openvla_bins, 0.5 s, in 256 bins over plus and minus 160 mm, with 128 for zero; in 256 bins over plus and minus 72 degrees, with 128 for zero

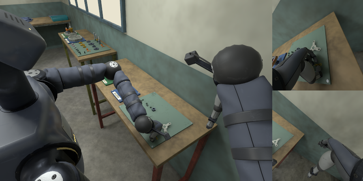R 248 73 431, 0 81 59, 83 -33 45, 96, tips 15 -12 123, 21 106 124, 4 106 125, -13 107 122, -28 104 102. L 103 249 794, 1 80 59, -57 49 -66, 6, tips 18 -32 107, 18 -63 107, 6 -43 75, -10 -40 66, -22 -39 59. Base. Camera 672, 0 -80 -60

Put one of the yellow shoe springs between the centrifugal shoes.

128 128 128 128 128 128 255 128 128 128 128 128 128 128 128 128 128 128 128 128 128 128 128 131 129 128 128 128 0 128 123 128 128 131 128 128 128 128 128 128 128 128 128 128 128 128 128
